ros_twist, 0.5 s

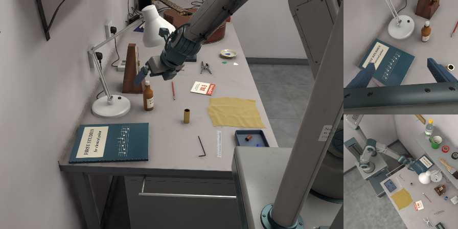R 405 475 267, 41 49 -77, 62 -77 -16, 110. Camera -464 377 756, 81 3 -59, 4 -100 1

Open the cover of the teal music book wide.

twist: {linear: {x: 0.040, y: 0.055, z: -0.188}, angular: {x: 0.00, y: 0.22, z: 0.61}}
gripper: {position: 0.110}
